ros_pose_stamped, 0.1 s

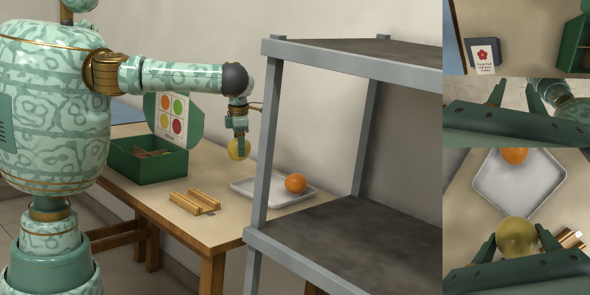R 521 -308 947, 12 -4 -99, -63 -78 -5, 76. L 332 326 1047, 1 0 -100, -29 -96 0, 41. Base. Camera -735 -1404 1472, 70 65 -30, 70 -71 8
right_pose: {position: {x: 0.5208, y: -0.3083, z: 0.9469}, orientation: {x: -0.941, y: 0.333, z: -0.061, w: 0.003}}
right_gripper: {position: 0.0764}
left_pose: {position: {x: 0.3319, y: 0.3258, z: 1.0470}, orientation: {x: -0.989, y: 0.148, z: -0.006, w: 0.000}}
left_gripper: {position: 0.0411}
base: {forward: 0.0000, left: 0.0000, turn_left: 0.000}

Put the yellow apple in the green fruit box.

right_pose: {position: {x: 0.4685, y: -0.2902, z: 0.9474}, orientation: {x: -0.941, y: 0.336, z: -0.040, w: 0.001}}
right_gripper: {position: 0.0708}
left_pose: {position: {x: 0.3316, y: 0.3259, z: 1.0471}, orientation: {x: -0.989, y: 0.148, z: -0.007, w: 0.000}}
base: {forward: -0.0001, left: 0.0000, turn_left: 0.000}
